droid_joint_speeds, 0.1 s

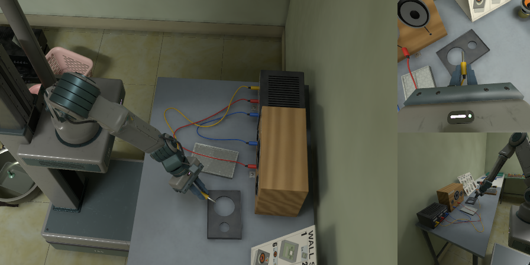R joints 54 33 36 134 -140 27 -46, 514 -196 890, 55 -27 -79, -44 -90 1, 13. Torso joints 518. Camera 602 -754 2252, -8 50 -86, 99 11 -3

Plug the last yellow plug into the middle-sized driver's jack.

[0.13, 0.38, 0.17, -0.40, -0.48, -0.46, -0.62, 1.00, 0.012]
